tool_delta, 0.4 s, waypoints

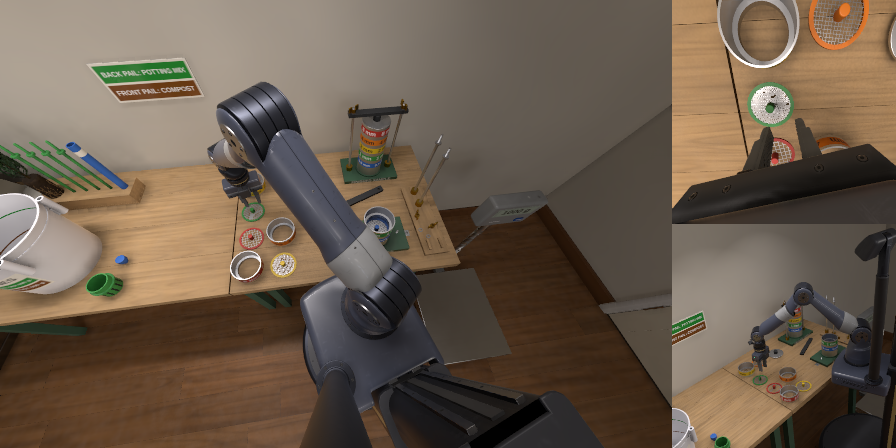R -301 668 468, 1 100 0, 93 -1 37, 34. Base. Head -23 61. Camera 1555, 0 87 49, 100 0 0

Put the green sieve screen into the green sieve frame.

R520478520501500498500 B500500500
